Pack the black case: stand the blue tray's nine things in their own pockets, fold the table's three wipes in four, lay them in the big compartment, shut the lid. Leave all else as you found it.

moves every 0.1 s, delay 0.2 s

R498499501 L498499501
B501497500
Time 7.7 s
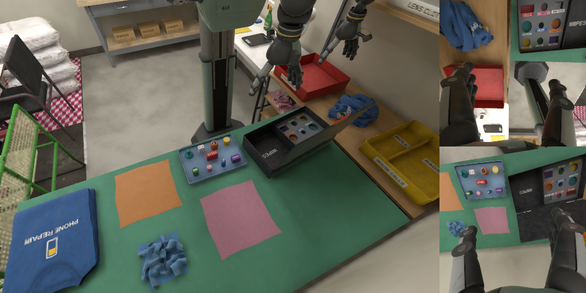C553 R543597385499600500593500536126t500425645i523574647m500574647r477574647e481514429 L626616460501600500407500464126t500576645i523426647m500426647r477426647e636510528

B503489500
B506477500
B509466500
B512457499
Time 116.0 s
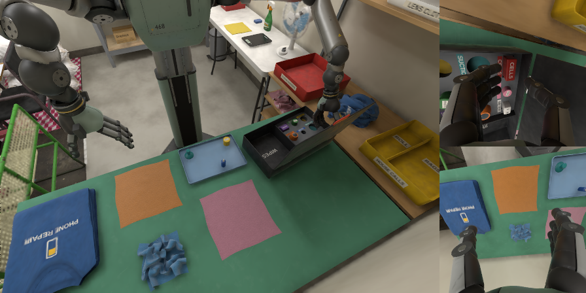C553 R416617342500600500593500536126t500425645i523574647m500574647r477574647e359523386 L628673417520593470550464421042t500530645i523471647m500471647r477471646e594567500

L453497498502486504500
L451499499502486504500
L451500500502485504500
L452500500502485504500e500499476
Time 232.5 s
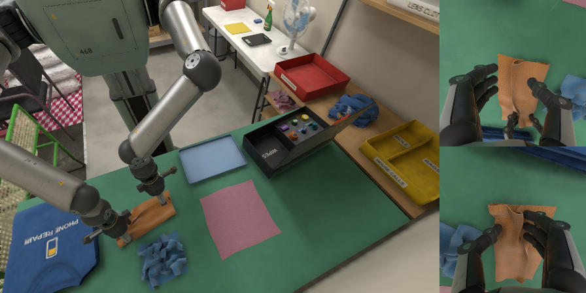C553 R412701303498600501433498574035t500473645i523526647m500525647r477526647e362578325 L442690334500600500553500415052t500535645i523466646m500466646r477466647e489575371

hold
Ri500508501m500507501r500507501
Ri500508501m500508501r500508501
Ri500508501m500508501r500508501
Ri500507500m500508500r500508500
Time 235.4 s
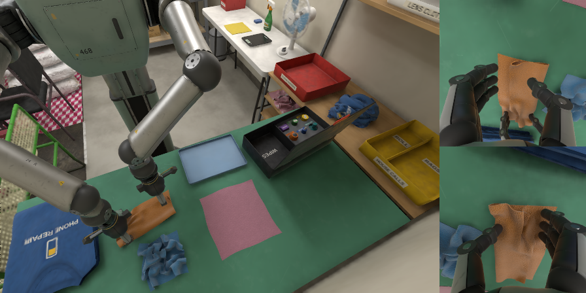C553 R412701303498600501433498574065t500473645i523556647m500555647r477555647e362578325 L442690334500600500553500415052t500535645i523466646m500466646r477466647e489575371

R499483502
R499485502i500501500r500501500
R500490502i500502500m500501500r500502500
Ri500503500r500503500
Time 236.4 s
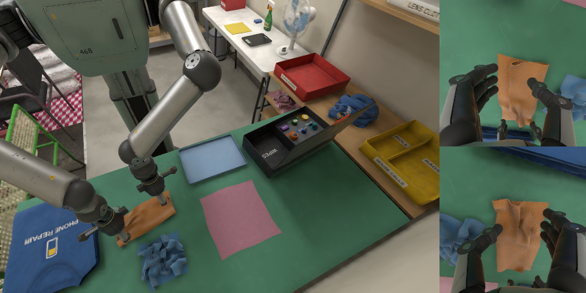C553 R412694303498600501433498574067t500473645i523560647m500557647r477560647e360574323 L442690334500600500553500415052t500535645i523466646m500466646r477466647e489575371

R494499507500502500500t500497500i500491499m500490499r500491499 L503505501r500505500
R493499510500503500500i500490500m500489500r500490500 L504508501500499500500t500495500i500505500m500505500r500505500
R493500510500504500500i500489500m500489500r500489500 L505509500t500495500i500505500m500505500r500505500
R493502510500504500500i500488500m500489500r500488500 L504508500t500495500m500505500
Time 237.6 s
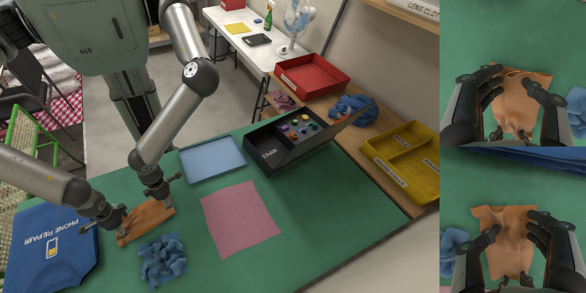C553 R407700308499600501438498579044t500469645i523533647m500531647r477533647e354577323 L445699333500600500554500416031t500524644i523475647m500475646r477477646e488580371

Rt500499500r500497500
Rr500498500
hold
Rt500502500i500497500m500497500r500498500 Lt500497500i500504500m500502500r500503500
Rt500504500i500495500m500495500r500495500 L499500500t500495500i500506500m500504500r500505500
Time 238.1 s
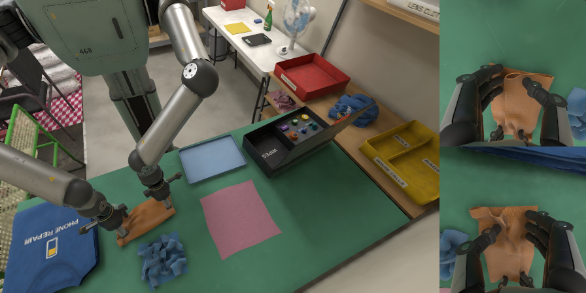C553 R407701308499600501438498579041t500470645i523529647m500529647r477529647e355578324 L445700333500600500554500416032t500526645i523475647m500476646r477476646e488581371

Ri500495500m500495500 L498500500m500504500
R500500501t500504500i500495500m500495500r500495500 L497500500t500495500i500506499m500504500r500505500
Rt500504500i500495500m500495500r500495500 Lt500495500i500506499m500504500r500505500
Rt500504500i500495500m500495500r500495500 Lt500495500i500506500m500504500r500505500
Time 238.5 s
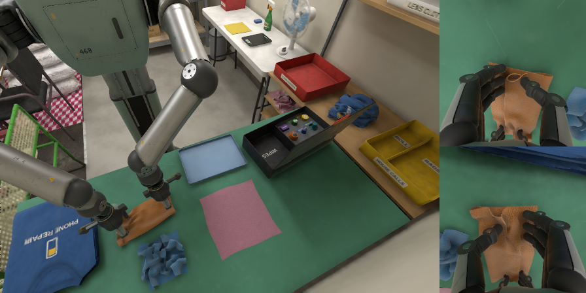C553 R407701308499600501438499579034t500473645i523525647m500525647r477525647e355578324 L445700333500600500554500416025t500522645i523480647m500479646r477480646e487581371

Rt500504500i500495500m500495500r500495500 L500499501t500495500m500504500r500505500
Rt500504500i500495500m500495500r500495500 Lt500495500i500504500m500505500r500505500
Rt500504500i500495500m500495500r500495500 Lt500495500i500505500m500505500r500505500
Rt500504500i500495500m500495500r500495500 Lt500495500i500505500m500506500r500505500
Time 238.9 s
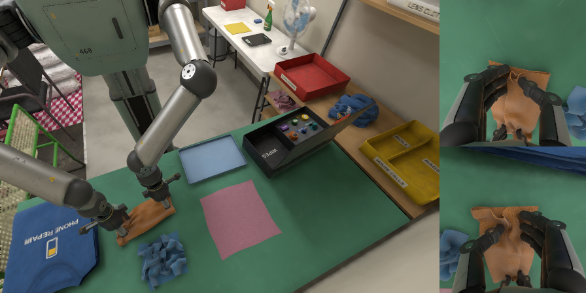C553 R407701308499600501438498579024t500477645i523519647m500519647r477520647e355578324 L444700333500600500554500416018t500518645i523486647m500482647r477485647e487581371

Rt500504500i500495500m500495500r500495500 Lt500494500i500505500m500506500r500505500
Rt500504500i500495500m500495500r500495500 L500500501t500494500i500505500m500506500r500505500
Rt500504500i500495500m500495500r500495500 Lt500494500i500505500m500507500r500505500
Rt500504500i500495500m500495500r500495500 Lt500494500i500505500m500507499r500505500
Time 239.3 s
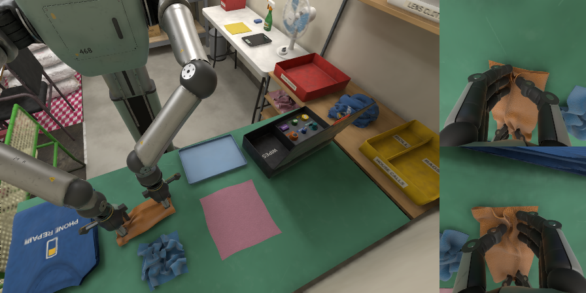C553 R407701308499600501438498579015t500481645i523514647m500514647r477515647e355578324 L444700333500600500554500416009t500513645i523491647m500487647r477490647e487581371

Rt500504501i500495500m500495500r500495500 Lt500493500i500506500m500508499r500505500
Rt500504501i500495500m500494500r500495500 Lt500499499i500505500m500508499r500506500
Rt500505500i500494500m500494500r500494500 Lm500508499
Rt500506500i500494500m500494500r500494500 Lt500496498i500501499m500504498r500501499
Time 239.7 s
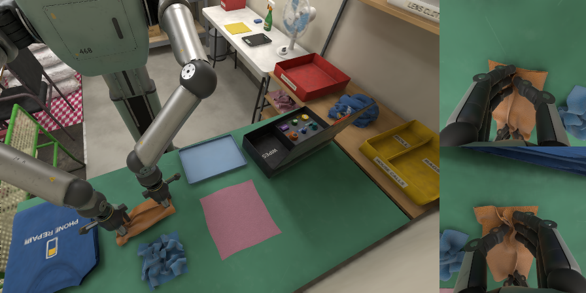C553 R407701308499600501438498579006t500485645i523508647m500509647r477509647e355578324 L444700332500600500554500416001t500509646i523497647m500491648r477495647e486581371

Rt500507499i500494500m500493499r500494500 Lt500490496i500503498m500505497r500502498
Rt500503499i500498499m500495498r500497499 Lt500485494i500504497m500507496r500504497
Rt500508497i500497498m500493497r500496498 Lt500484493i500505498m500509496r500505498
Rt500512495i500495498m500490496r500495498
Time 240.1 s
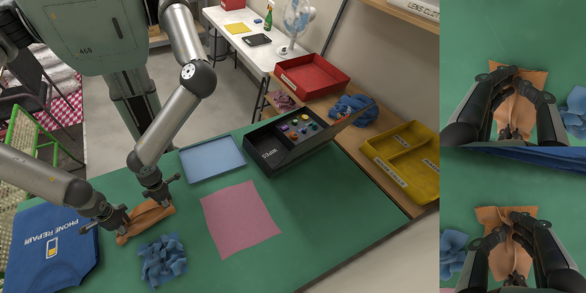C553 R407701308499600501438499579002t500487646i523502647m500507649r477503647e355578324 L444700333500600500554500416000t500509645i523501645m500491648r477499646e486581371

Rt500516493i500494497m500489495r500494497
hold
R500498501500501500500m500488495 L500498501
R500494501500502500500 L501494500500499501500
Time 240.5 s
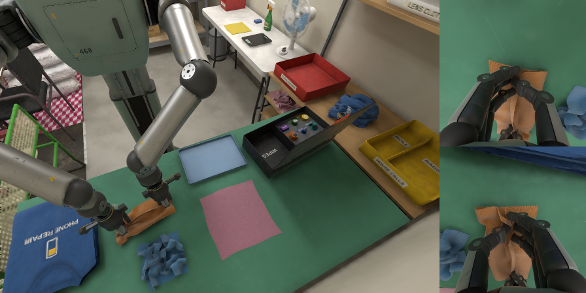C553 R407701308499600501438499579002t500488646i523499645m500507648r477500645e355578324 L444700333500600500554500416000t500506645i523504644m500490648r477502645e486581371

R500488500499504500500 L501489499t500489495
R501482499499505499500 L502483497500499500500
R502479498499506499500i500498500 L503480495
R502478498500505500500 L504479492500502500500
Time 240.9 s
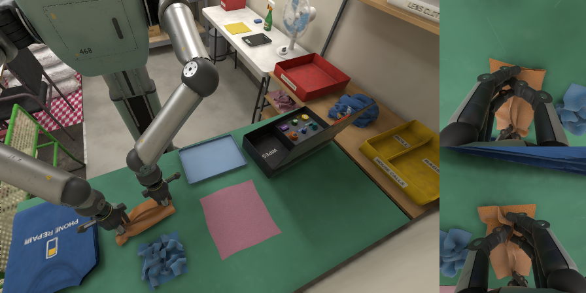C553 R407698308500600501442499581001t500489646i523497644m500508649r477499645e354577323 L444697332499600500554501416000t500501642i523505644m500491648r477503644e488580371

R502479498500504500500 L505480492500504500500m500512495
R502478496500504500500 L505479491500503500500
R501480496500504500500 L504481492500503500500
R502484498500503500500 L503486495500503500500
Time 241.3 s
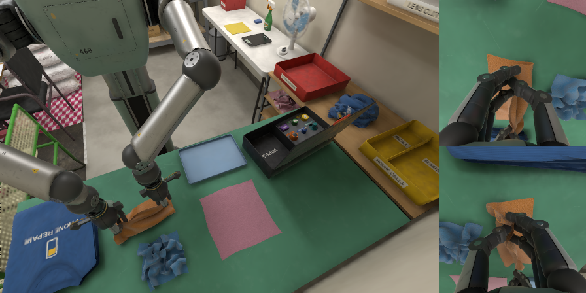C553 R408688307500600500448500585001t500489646i523497645m500508649r477498644e351572322 L446688328500600500552500415000t500501642i523505644m500489649r477503644e489574371

R501490500500502500500 L502491497500502500500
R501495500 L501494499t500504502i500492502m500507498r500494502
R500498501 Lt500505502m500506498r500493502
Lt500505502m500505498r500494502
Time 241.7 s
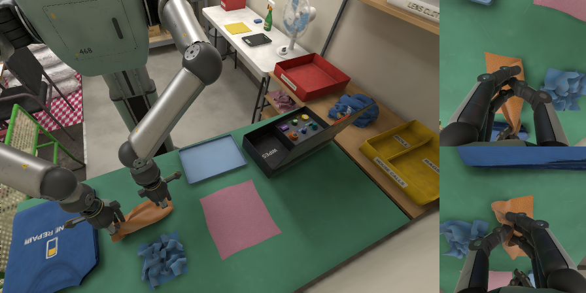C553 R409683305501600500451500587001t500489646i523497645m500508649r477498644e350568322 L447682326499600500549501413000t500501643i523504644m500489649r477502645e490569371

R500499501 Lm500505498
Lt500501500i500499500m500505498r500499500
Lt500499500m500505498r500501500
Lt500499499i500501500
Lm500505498
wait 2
Lt500499500
hold
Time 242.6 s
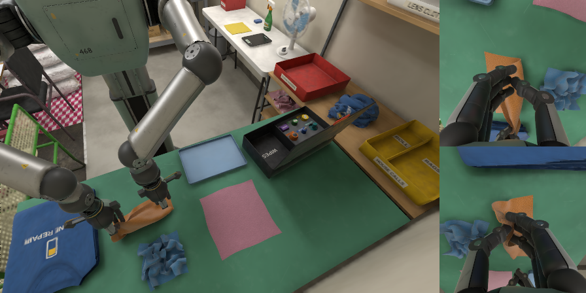C553 R409683305501600500451500587001t500489646i523497645m500508649r477498644e350568322 L447683326499600500549501413000t500505644i523498646m500491648r477498646e490569371

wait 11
Lm500504498
hold
Lt500503500i500497500m500501498r500497500
Lt500515502i500484502m500489500r500484502
Lt500525501i500471501m500479500r500475501
Lt500528501i500476501m500475500r500472500
Lt500524499i500484499m500481499r500480499
Lt500515499i500488499m500488498r500487499
hold
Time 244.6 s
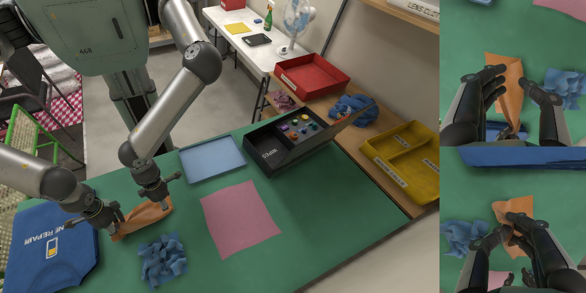C553 R409683305501600500451500587001t500489646i523497645m500508649r477498644e350568322 L447683326499600500549501413038t500527645i523474647m500472648r477474647e490569371

Lt500503500m500498499r500496500
hold
Lr500499500
hold
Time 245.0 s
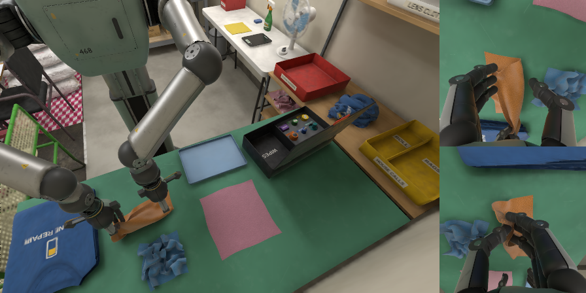C553 R409683305501600500451500587001t500489646i523497645m500508649r477498644e350568322 L447683326499600500549501413056t500538645i523465647m500464646r477465647e490569371

hold
R500499497 L500500503
R500499491500499500500 L499501504500501500500
R499500486500497501500 L499503506
R499500483499497501500 L499503507
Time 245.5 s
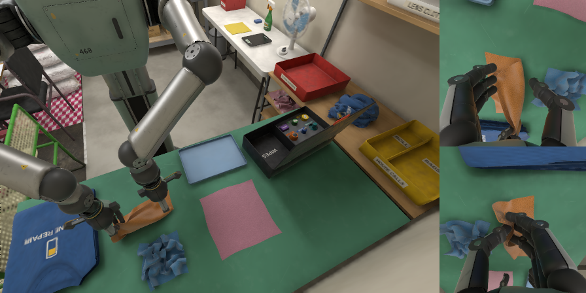C553 R409683304501600500451500587001t500489646i523497645m500508649r477498644e350568322 L447683326499600500549501413056t500538645i523464647m500464646r477464647e490569371

R499501482499497500500 L499503508500501500500
R499502482500497500500e512501501 L498503507
R500504483500498500500 L498503507500501500500
R500505484499499500500 L499503507
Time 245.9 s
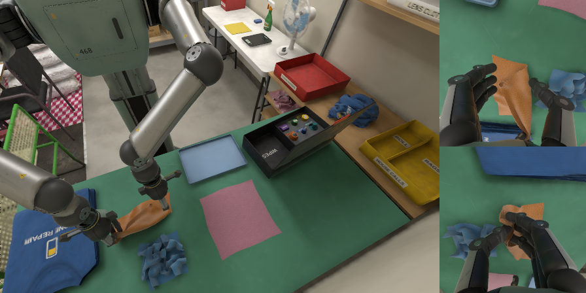C553 R408684296500600500447500585001t500489646i523497645m500508649r477498644e353568322 L447685329499600501547501412056t500538645i523464647m500464646r477464647e490570371

R500509485 L499503508500501500500
R500510485 L498503508e497499499
R500510487 L498503507e497499499
R500509490 L499502506500501500500e498502499
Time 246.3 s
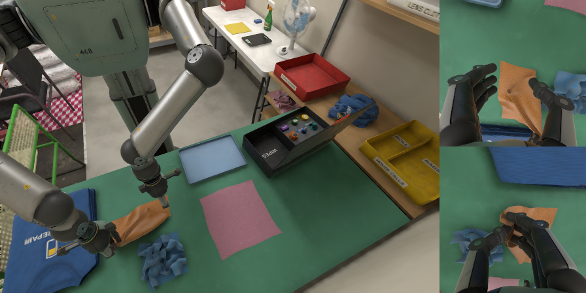C553 R409687288500600500446500584001t500489646i523497645m500508649r477498644e358570323 L446686332499600501546501411056t500538645i523464647m500464646r477464647e491572371

R500507493 L499502505e499503500
R500504495 L500500503e501503501
L500500503e501503501
Le499500500
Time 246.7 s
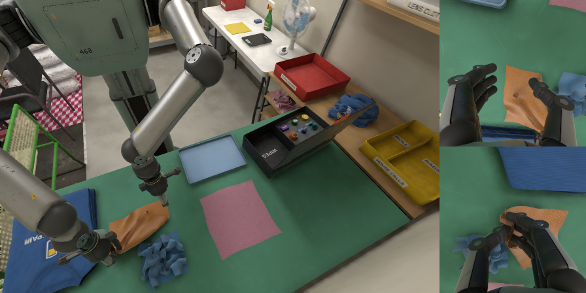C553 R409691284500600500446500584001t500489646i523497645m500508649r477498644e362575324 L445688333500600501546501411056t500538645i523464647m500464646r477464647e491571371

hold
hold
hold
R500499501 L500499501
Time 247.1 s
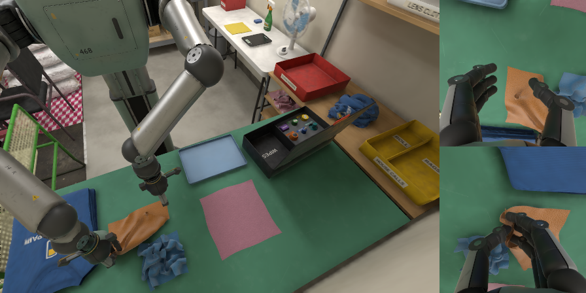C553 R409691283500600500446500584001t500489646i523497645m500508649r477498644e363575324 L445688334499600501546501411056t500538645i523464647m500464646r477464647e491571371

Lt500498500i500502500m500502500r500502500
R500500501 L499502498500502500500t500495500i500504500m500504500r500504500
R500502501 L498505495500503500500t500496500i500502500m500502500r500502500
R500504501 L496508493499505500500t500499500
R499505501 L495510491499506500500t500499500r500501500
R499505501500499500500 L496512491500506500500t500495500i500503500m500502500r500503500
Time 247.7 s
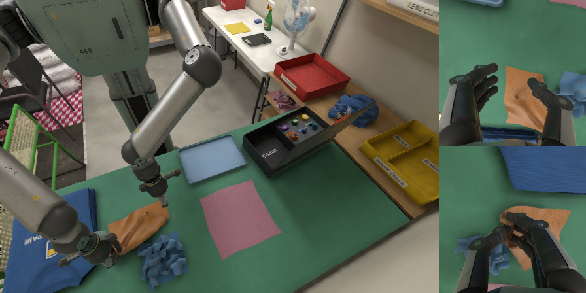C553 R409692283500600500446500584001t500489646i523497645m500508649r477498644e363576324 L445689332500600501543501410051t500535645i523467647m500466646r477466647e489572371

R499505501 L496512492500505500500t500499500i500501500m500501500r500502500
R500505501 L497514495499503500500t500498500i500502500
R500505500 L498514498t500501500m500501500
R500504501 L501511500
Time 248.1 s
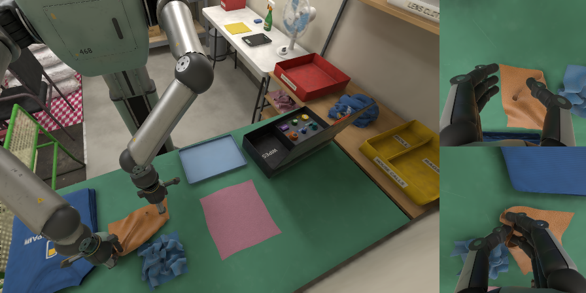C553 R409695283500600500445500583001t500489646i523497645m500508649r477498644e364578325 L443694328500600501536501407048t500533645i523468647m500467646r477468647e484576369

R500502502 L501508501
R500500501 L500504501
hold
hold
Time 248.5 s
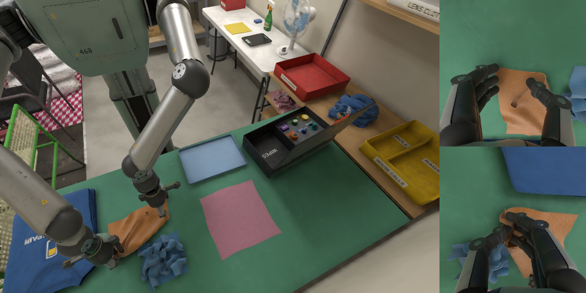C553 R409697283500600500445500584001t500489646i523497645m500508649r477498644e365580325 L443700327500600500535501406048t500533645i523468647m500468646r477468647e482580369

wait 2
L501500501
L500502501
L500502502
L500502502
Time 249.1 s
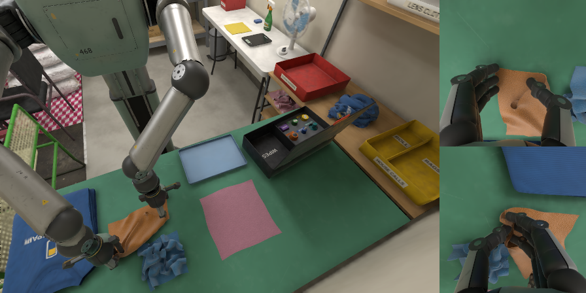C553 R409697282500600500445500584001t500489646i523497645m500508649r477498644e365580325 L443700327500600500535500406048t500533645i523468647m500468646r477468647e481580369

Lt500499500
L500502501
hold
Lm500501500
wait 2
Rt500510495i500502500m500491496r500502501
Rt500496498i500515502m500505498r500516503
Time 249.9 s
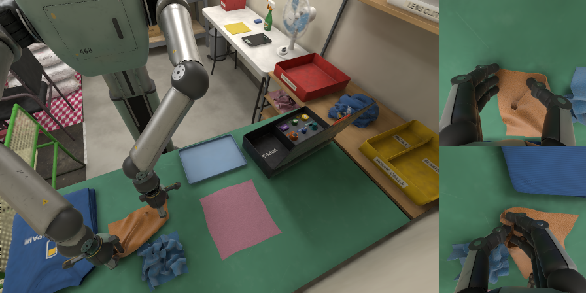C553 R409697283500600500445500584001t500489646i523497645m500508649r477498644e366580326 L443701327500600500535500406048t500533645i523468647m500468646r477468647e481581369

Rt500481500i500525502m500520499r500530503 Lm500501501r500501500
Rt500477500i500529501m500525498r500533501
Rt500477500m500522499r500524500
Rt500486500i500517500 Lm500502500
Rt500493500
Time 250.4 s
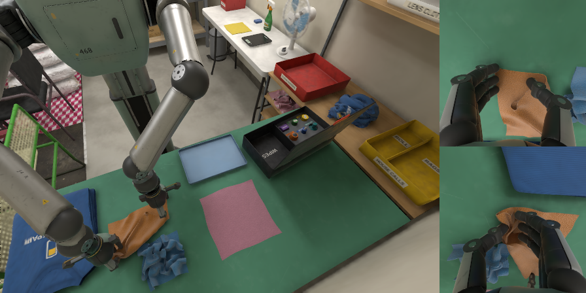C553 R409697283500600500445500584034t500474645i523521647m500526647r477526647e366580326 L443701327500600500535500406048t500533645i523468647m500468647r477468647e481581369

Rm500502500
Rt500499500
hold
hold
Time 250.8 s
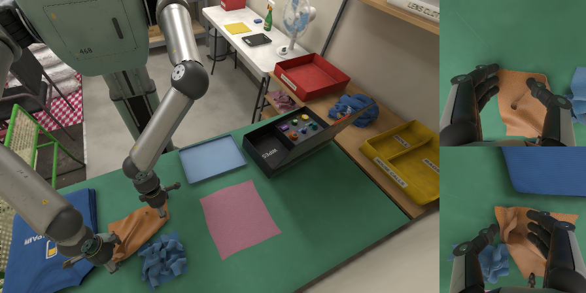C553 R409697283500600500445500584052t500465645i523533647m500534646r477534647e366580326 L443701327500600500535500406048t500533645i523468647m500468647r477468647e481581369

hold
R500492502
R499484503
R498479505500501499500
R495479510501502500500 Lt500499501
R493485518501505500500 Lm500503500
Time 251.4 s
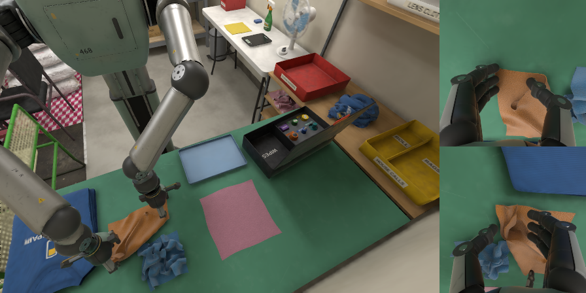C553 R409693283500600500445500584052t500464645i523533647m500534646r477534647e362575324 L443701327500600500535500406048t500533645i523468647m500468647r477468647e481581369

R491493525501507500500
R489498528501508501500 Lt500499500
R489499529501508501500
R490500527501507500500 Lr500502500
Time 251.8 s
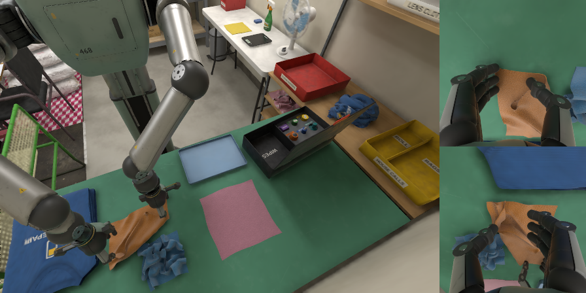C553 R406688290500600501451500587052t500464645i523533647m500534646r477534647e354572323 L443701327500600500535500406047t500533645i523468647m500468647r477468647e481581369

R490500524501507500500
R493499519501505500500
R496499513501503500500
R498500507
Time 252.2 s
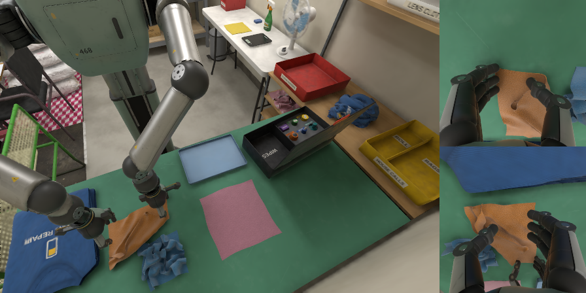C553 R401688301500600501461499592052t500464645i523533647m500534646r477534647e345571322 L443701327500600500535500406047t500533645i523468647m500468647r477469647e481581369

Lr500501500
hold
hold
hold
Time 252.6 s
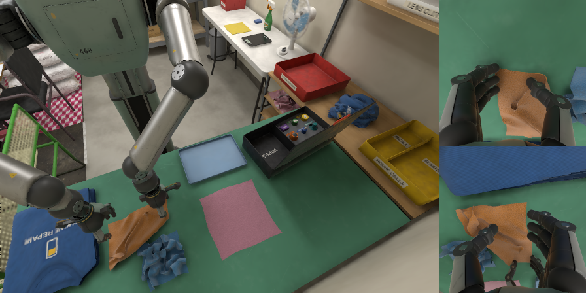C553 R399688304500600502464498593052t500464645i523533647m500534646r477534647e343571322 L443701327500600500535500406047t500533645i523468647m500468647r477469647e481581369

R500504501t500502500i500499500m500498500r500498500 Lt500499499m500503499
R499509501t500503500m500499500
R499514501500501501500t500507499i500497500m500497500r500497500
R499517501t500501500i500499500m500499500r500499500
R499519501499500500500 Lm500501500
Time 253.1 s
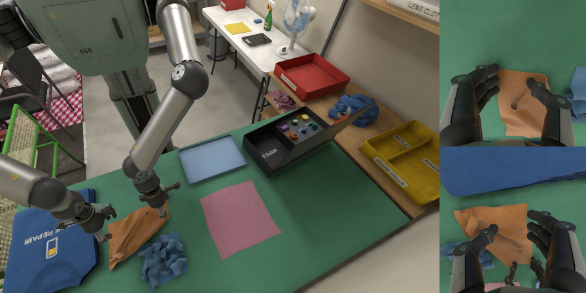C553 R399690304500600502464498593050t500465645i523533647m500533646r477533647e343573322 L443701327500600500535500406046t500533645i523468647m500469646r477469647e481581369

R499518501 Lm500499500
R500514501
R500509501 Lm500498501
Lt500499501
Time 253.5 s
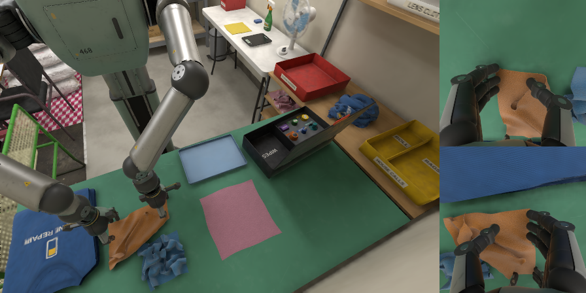C553 R399698304499600502464498593047t500467645i523532647m500532646r477532647e346578323 L443701327500600500535500406045t500533644i523468647m500471646r477468646e481581369

hold
Lr500501501
Lm500498500
R500500501 Lt500499500
R500501501
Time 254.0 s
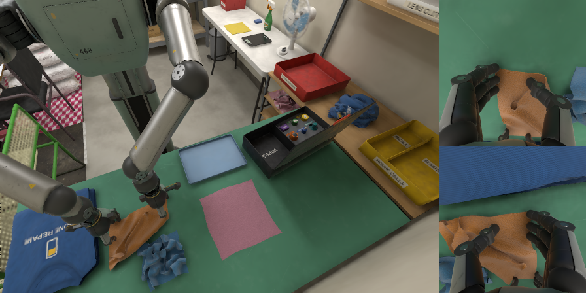C553 R399701304499600502464498593048t500467645i523532647m500532646r477532647e346580323 L443701327500600500535500406046t500533645i523468647m500470647r477468647e481581369

R500502501 Lm500498500r500501500
R500502501 Lm500499500
R500502501
Lm500501500
